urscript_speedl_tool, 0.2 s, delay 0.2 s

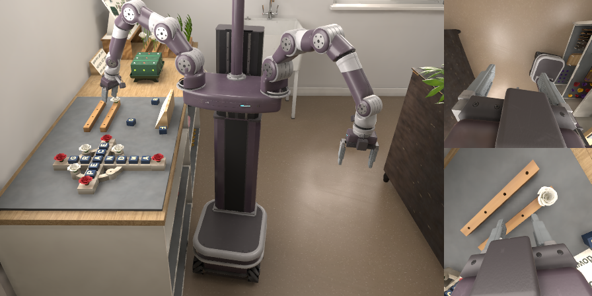R -573 817 1719, -28 94 17, 50 0 86, 56. L 482 772 1088, 0 100 0, -98 0 18, 94. Base. Camera 932, 0 55 84, 100 0 0

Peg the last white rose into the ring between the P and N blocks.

speedl(in_tool([0.053, 0.137, 0.037, 0.07, 0.04, -0.19]), a=5) # right
rq_move(103) # right
speedl(in_tool([-0.003, 0.001, -0.001, 0.00, 0.00, 0.00]), a=5) # left
rq_move(0) # left
set_base([0.000, 0.000, 0.00])
